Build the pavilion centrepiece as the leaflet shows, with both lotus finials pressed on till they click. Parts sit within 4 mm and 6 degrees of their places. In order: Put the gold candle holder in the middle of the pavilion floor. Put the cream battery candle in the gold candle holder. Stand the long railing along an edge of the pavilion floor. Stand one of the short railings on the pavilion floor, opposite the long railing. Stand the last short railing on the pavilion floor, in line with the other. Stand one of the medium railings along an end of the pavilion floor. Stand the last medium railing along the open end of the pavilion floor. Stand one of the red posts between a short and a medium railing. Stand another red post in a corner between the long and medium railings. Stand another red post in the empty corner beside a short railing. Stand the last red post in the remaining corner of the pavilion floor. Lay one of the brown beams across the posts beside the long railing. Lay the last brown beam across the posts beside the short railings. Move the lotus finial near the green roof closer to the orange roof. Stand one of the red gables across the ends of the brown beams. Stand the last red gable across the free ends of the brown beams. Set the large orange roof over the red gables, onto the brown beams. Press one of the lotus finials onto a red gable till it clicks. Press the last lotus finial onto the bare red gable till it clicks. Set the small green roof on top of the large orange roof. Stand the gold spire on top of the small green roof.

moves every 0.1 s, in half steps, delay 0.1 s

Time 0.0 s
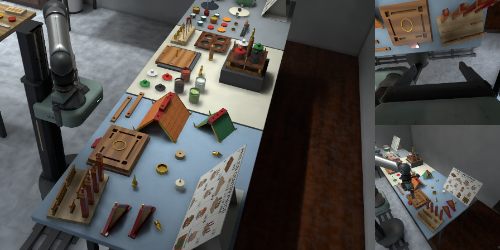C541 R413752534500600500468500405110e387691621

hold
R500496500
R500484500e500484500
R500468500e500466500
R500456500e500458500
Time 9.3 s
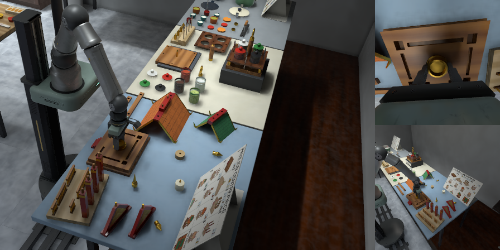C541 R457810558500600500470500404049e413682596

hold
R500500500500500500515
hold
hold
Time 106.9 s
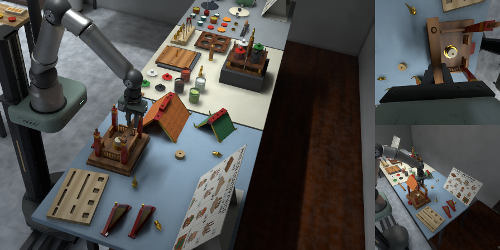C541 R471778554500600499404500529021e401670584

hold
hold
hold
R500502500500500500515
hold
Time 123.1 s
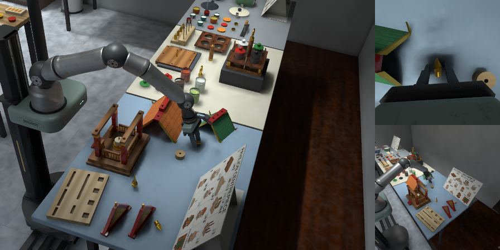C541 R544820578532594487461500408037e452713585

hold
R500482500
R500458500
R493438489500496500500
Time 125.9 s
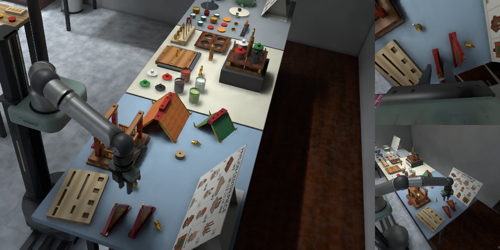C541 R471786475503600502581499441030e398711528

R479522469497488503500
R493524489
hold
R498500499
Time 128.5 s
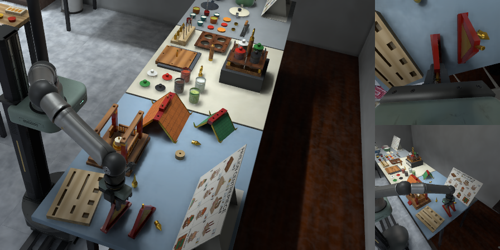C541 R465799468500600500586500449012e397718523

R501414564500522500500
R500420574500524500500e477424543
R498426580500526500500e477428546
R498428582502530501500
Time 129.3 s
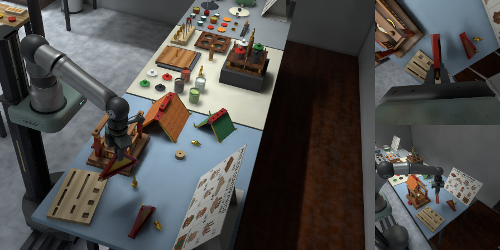C541 R464766501500600499560500420012e389687544

R500440589503532500500
R501452595503532500500
R500470602500534500500e489458569
R500486605500536500500
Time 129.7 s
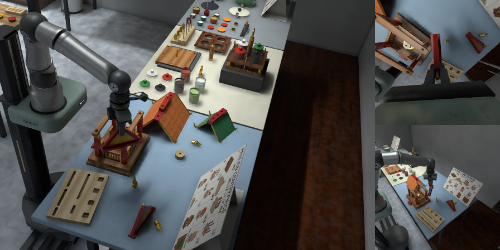C541 R464754521500600500539499408012e386675560

R499496607502538501500
R499496607502536501500
R499496607500536500500
R500496605501536498500
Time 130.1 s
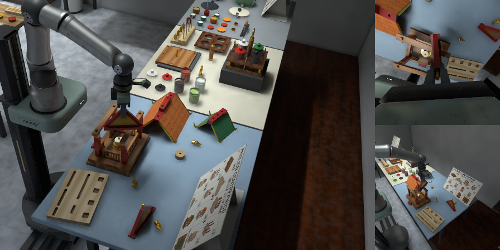C541 R464753545500600499512499401012e384667576

R500496605503536500500
R500496605502536501500
R498498601500534500500
R499502591500532500500
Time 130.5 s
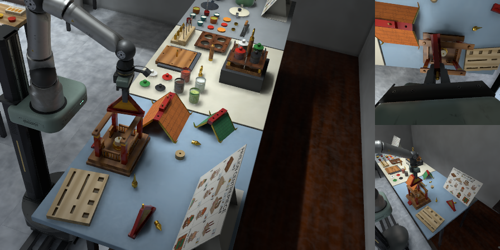C541 R463752568500600500484500401012e382663592

R501516558502522501500
R501526527
R499520507501502498500
R499506502
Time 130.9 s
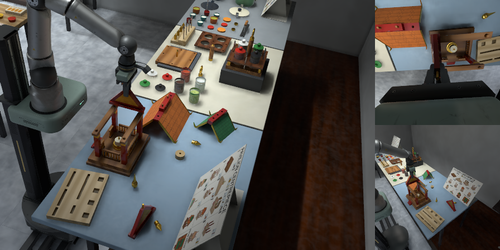C541 R463756579500600500471500404012e382663597

R500498500500500500500
hold
R500500500
R501506498
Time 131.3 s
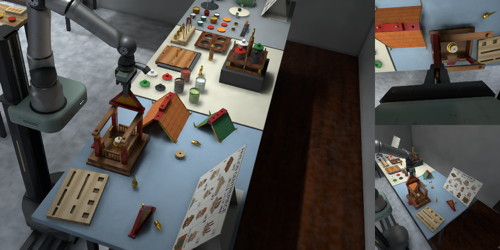C541 R463756579500600500471500404012e382663597

R501512498500500503500
R501514498
R500514500
R499516502
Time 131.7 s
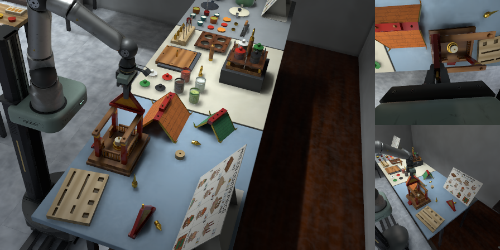C541 R463759579499600500471500404012e383663595

R500516500
R500510500
R498508499502500501500
hold
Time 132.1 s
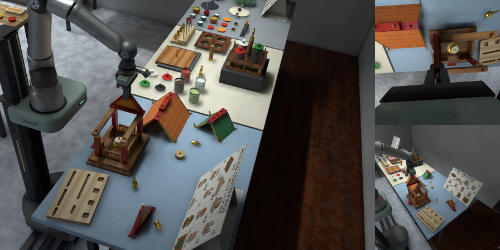C541 R463761579499600500471500404012e384663594

hold
R500498500
R500488500
R500484500
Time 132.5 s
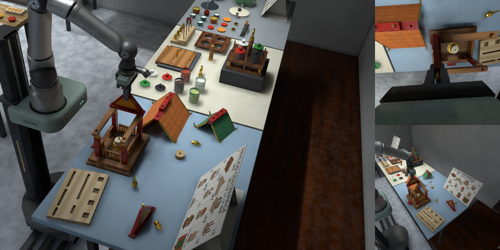C541 R463760579499600501471500404012e384663594

R500484500
R500490500
hold
hold
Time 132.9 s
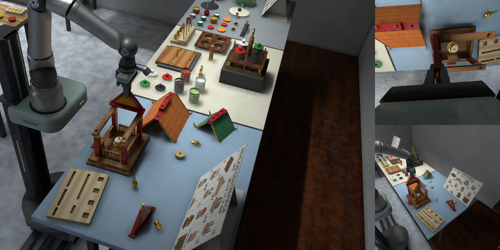C541 R463758579499600501471500404012e383663595

hold
R500484500
R500474500500500503500
R498488499
R500510500
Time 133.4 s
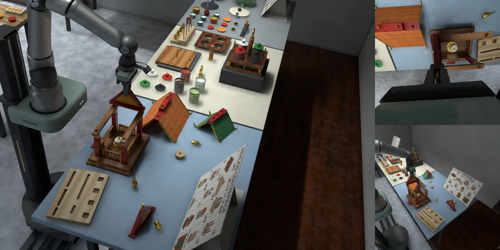C541 R463755579498600501471500404012e382663596

R500512500
R500504500
hold
hold
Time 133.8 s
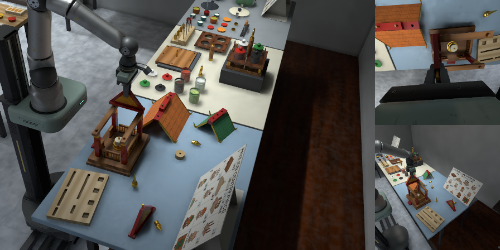C541 R463756579497600501471500404012e383663595

R500508500
R500516500
R500518500
R499516502e502502486
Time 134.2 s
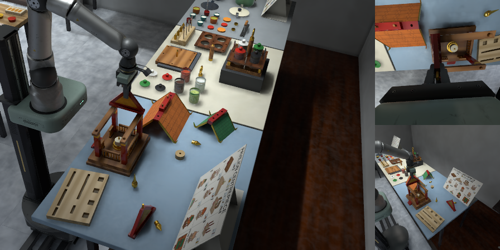C541 R463759579497600501471500404012e383663594

R500510500
hold
hold
hold
hold
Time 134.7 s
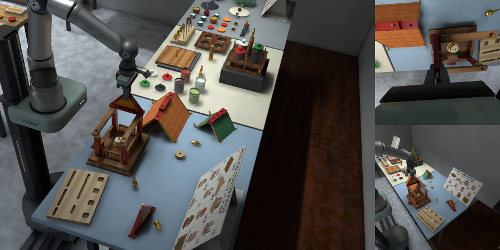C541 R463760579497600501471500404012e384664592

R499504502
R499508502
hold
R500506500
hold
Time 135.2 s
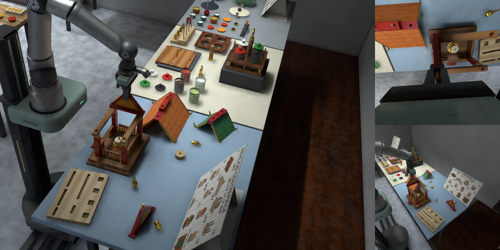C541 R463761579498600501471500404012e384663593

hold
R498508499502500501514
hold
R500506500
hold
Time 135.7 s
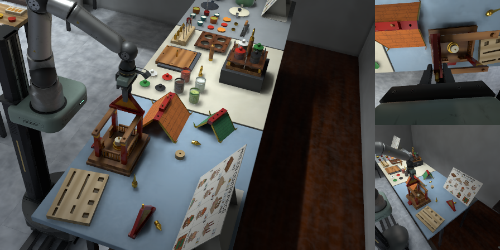C541 R463762578498600501471500404026e384664592

R499496502
R500476500
R500450500
R500424500
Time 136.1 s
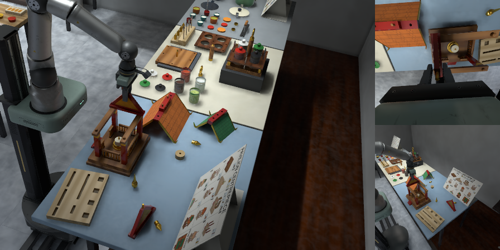C541 R463760579498600501471501404026e383663593

R501412496500498500504
R505426478500492500500
R509454455500484500500
R517494428500476500500
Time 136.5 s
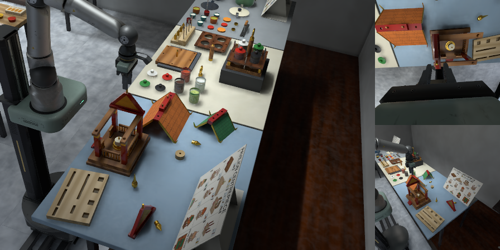C541 R463743577498600501473500404030e380662600

R521528410500470500500
R522544403500468500500
R520546405500466500500e526526407
R522544406498466499500e522532409
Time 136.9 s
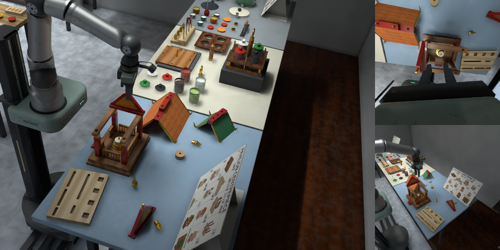C541 R468746559498600501494501400030e385665585

R522544403498466499500
R520544405498466499500
R522544406500468497500
R523544404500468497500
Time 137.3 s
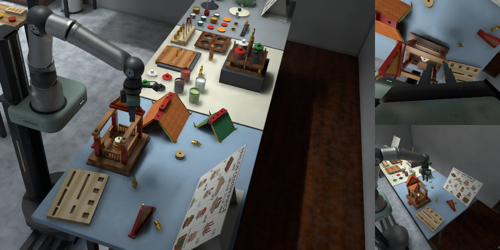C541 R472756538498600500521501402030e391673565

R522544403498466499500
R522544406498466499500
R522544406498466499500
R523544404498466499500
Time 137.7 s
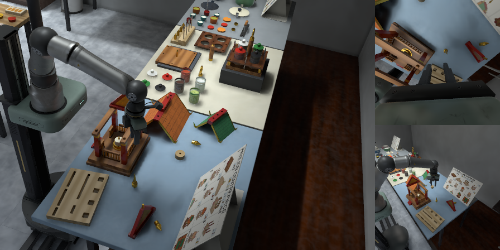C541 R477765517499600500544501410030e397685550

R523544404498466499500e528574440
R522544406498468499500
R520544405498468499500
R524542407500466500500
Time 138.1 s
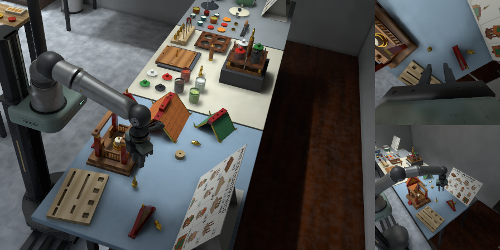C541 R482775496499600500566501425030e403701537

R524542407500466500500
R523540414500470497500
R521536423500474497500
R515528439498478499500
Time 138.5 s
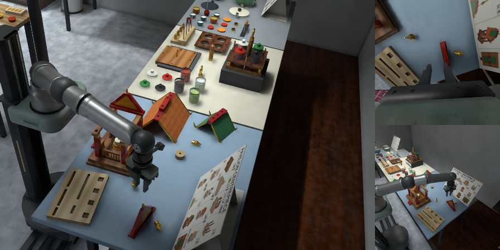C541 R487785476500600501582501443030e415721530

R512522458497484500500
R505510478497492500500
R504506493
hold
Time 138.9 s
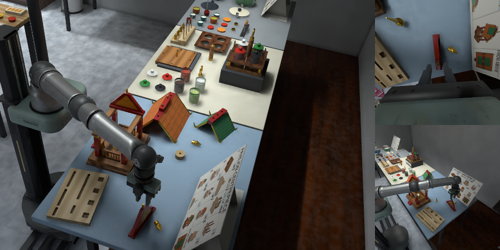C541 R489790467500600500589500454030e428740532

hold
hold
hold
R502518501
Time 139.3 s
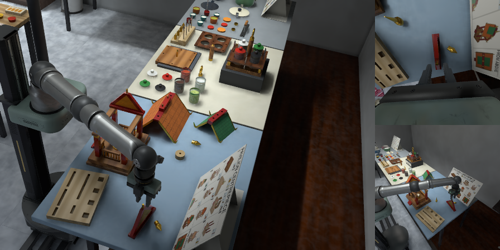C541 R489790466500600500588500453030e429741533

R500540503
R499554502
R500558500
R500552500
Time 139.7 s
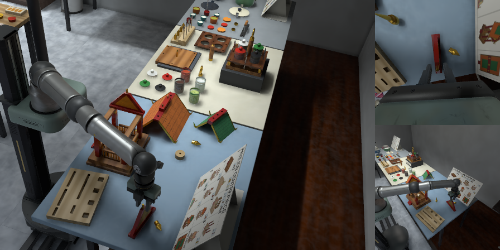C541 R489799467500600500589500453030e425740530

R498536499
R500518500
R502510501
hold
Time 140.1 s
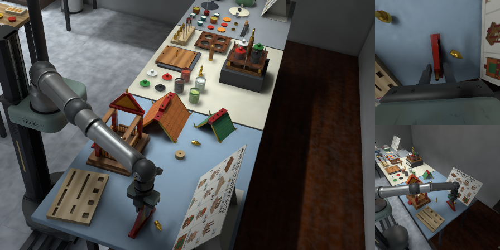C541 R489806467500600500588500453030e424742529

hold
hold
R500500500500500500470
hold
hold
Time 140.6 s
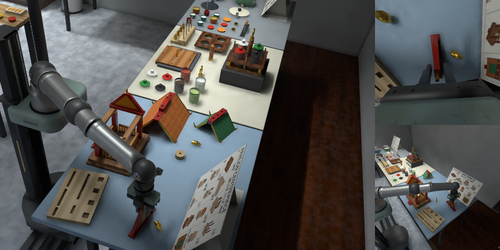C541 R489806467500600500588500453028e424742529

hold
hold
hold
R499478502
R498454506500502500500
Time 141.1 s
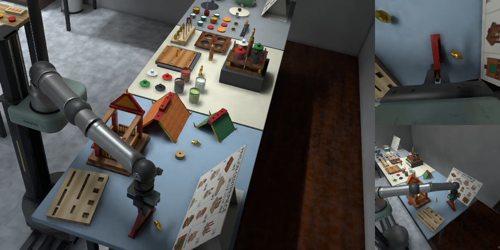C541 R489806467500600500588500453012e424742529

R488442524500514500500
R478442542500524500500e434404491
R468442554501530498500e426398495
R465446562501534498500e433400508
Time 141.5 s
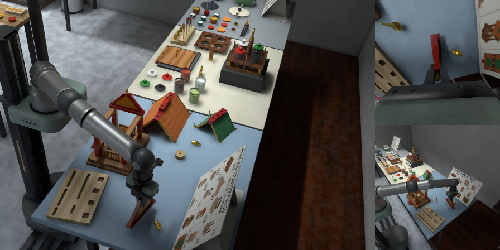C541 R487795471500600499584500445012e416728528

R464450567502536501500e442410519
R464448567502536501500
R466448565502536501500
R467448564500536500500
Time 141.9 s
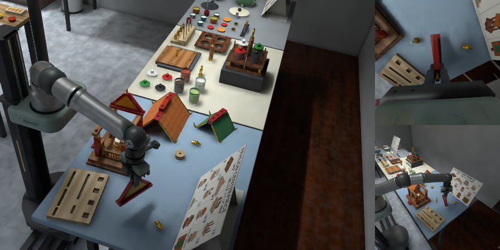C541 R479784485500600499566500425012e403707531

R467448564500536500500
R466448565503536500500
R466448565503536500500
R466448565502536501500
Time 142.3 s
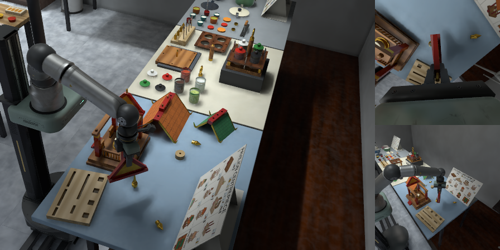C541 R471773500500600499543499410012e394691541

R466448565502536501500
R467448564500536500500
R467452564500536500500
R467458564502536501500
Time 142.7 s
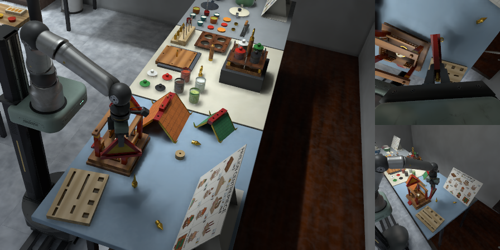C541 R464762514500600499517499401012e387678556

R467466564502536501500
R467474564501536498500
R467482564501534498500
R468490562502534501500
